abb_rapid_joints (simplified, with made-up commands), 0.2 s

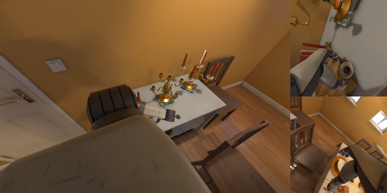R joints 56 77 -29 120 -105 86 -146, 487 -364 1315, 1 1 -100, 100 3 2, 96, tips 15 -12 123, 21 106 124, 4 106 125, -13 107 122, -28 104 102. L joints -2 42 -31 97 9 -102 96, 308 409 834, -41 2 -91, -24 -97 9, 72, tips 15 -3 124, 24 -90 125, 7 -90 125, -10 -40 66, -22 -39 60. Torso joints 893. Base. Head 66 50. Camera 81 70 1600, 26 59 -77, 92 -40 0
T_ROB_R: MoveAbsJ [56.0,76.8,-29.4,119.5,-104.7,86.0,-145.9], v10, fine, tool0;
T_ROB_R: g_MoveTo 96.0;
T_ROB_R: Set_thumb [15.0,-12.0,123.1];
T_ROB_R: Set_index [21.1,105.6,124.2];
T_ROB_R: Set_middle [4.0,106.3,125.3];
T_ROB_R: Set_ring [-12.5,106.7,121.6];
T_ROB_R: Set_little [-28.1,104.4,102.2];
T_ROB_L: MoveAbsJ [-1.9,41.6,-30.9,96.8,8.6,-102.2,96.5], v10, fine, tool0;
T_ROB_L: g_MoveTo 72.0;
T_ROB_L: Set_thumb [14.7,-3.0,124.1];
T_ROB_L: Set_index [24.0,-89.8,125.0];
T_ROB_L: Set_middle [6.5,-90.0,125.1];
T_ROB_L: Set_ring [-10.1,-40.4,66.0];
T_ROB_L: Set_little [-21.6,-39.0,59.6];
Set_torso [893.2];
Set_base [0.0,0.0,0.0];
Set_head [66.4,50.0];

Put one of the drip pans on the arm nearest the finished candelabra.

T_ROB_L: MoveAbsJ [-2.2,40.2,-31.6,93.3,7.6,-99.1,96.8], v150, fine, tool0;
T_ROB_L: g_MoveTo 71.6;
T_ROB_L: Set_thumb [14.9,-3.4,123.9];
T_ROB_L: Set_index [24.0,-90.0,125.0];
T_ROB_L: Set_middle [6.5,-90.5,125.0];
T_ROB_L: Set_ring [-10.2,-40.1,65.5];
T_ROB_L: Set_little [-21.0,-39.1,58.9];
Set_head [66.3,50.0];
